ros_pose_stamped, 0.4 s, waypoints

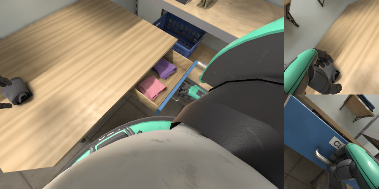R 188 -396 692, 47 18 -87, 80 33 50, 0, tips 16 43 123, 23 53 124, 4 52 123, -13 56 121, -27 59 109. L 424 265 954, 14 -2 -99, -98 16 -15, 62, tips 15 -9 125, 21 -86 126, 4 -86 126, -13 -86 122, -28 -88 109. Base. Head -30 62. Camera 96 -33 1295, 31 -23 -92, -50 -87 5
right_pose: {position: {x: 0.1876, y: -0.3962, z: 0.6924}, orientation: {x: 0.539, y: 0.801, z: 0.212, w: 0.150}}
right_gripper: {position: 0.0000}
right_thumb: {thumb_x: 0.0157, thumb_y: 0.0433, thumb_z: 0.1228}
right_index: {index_x: 0.0234, index_y: 0.0530, index_z: 0.1241}
right_middle: {middle_x: 0.0039, middle_y: 0.0518, middle_z: 0.1232}
right_ring: {ring_x: -0.0125, ring_y: 0.0564, ring_z: 0.1206}
right_little: {little_x: -0.0274, little_y: 0.0587, little_z: 0.1091}
left_pose: {position: {x: 0.4241, y: 0.2645, z: 0.9543}, orientation: {x: -0.646, y: 0.760, z: -0.056, w: 0.047}}
left_gripper: {position: 0.0620}
left_thumb: {thumb_x: 0.0151, thumb_y: -0.0087, thumb_z: 0.1247}
left_index: {index_x: 0.0212, index_y: -0.0856, index_z: 0.1256}
left_middle: {middle_x: 0.0037, middle_y: -0.0857, middle_z: 0.1255}
left_ring: {ring_x: -0.0128, ring_y: -0.0861, ring_z: 0.1217}
left_little: {little_x: -0.0276, little_y: -0.0881, little_z: 0.1090}
base: {forward: 0.0000, left: 0.0000, turn_left: 0.000}
head: {pan: -0.523, tilt: 1.082}

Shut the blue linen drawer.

right_pose: {position: {x: 0.2305, y: -0.3797, z: 0.6942}, orientation: {x: 0.542, y: 0.800, z: 0.213, w: 0.148}}
right_thumb: {thumb_x: 0.0196, thumb_y: 0.0702, thumb_z: 0.1082}
right_index: {index_x: 0.0203, index_y: 0.0400, index_z: 0.1182}
right_middle: {middle_x: 0.0041, middle_y: 0.0492, middle_z: 0.1217}
right_ring: {ring_x: -0.0123, ring_y: 0.0542, ring_z: 0.1197}
right_little: {little_x: -0.0254, little_y: 0.0547, little_z: 0.1081}
left_pose: {position: {x: 0.4244, y: 0.2648, z: 0.9541}, orientation: {x: -0.646, y: 0.760, z: -0.056, w: 0.047}}
left_gripper: {position: 0.0623}
left_thumb: {thumb_x: 0.0152, thumb_y: -0.0092, thumb_z: 0.1247}
left_index: {index_x: 0.0211, index_y: -0.0859, index_z: 0.1256}
left_middle: {middle_x: 0.0037, middle_y: -0.0859, middle_z: 0.1255}
left_ring: {ring_x: -0.0127, ring_y: -0.0863, ring_z: 0.1217}
left_little: {little_x: -0.0275, little_y: -0.0879, little_z: 0.1091}
base: {forward: 0.0000, left: -0.0001, turn_left: 0.000}
head: {pan: -0.521, tilt: 1.079}
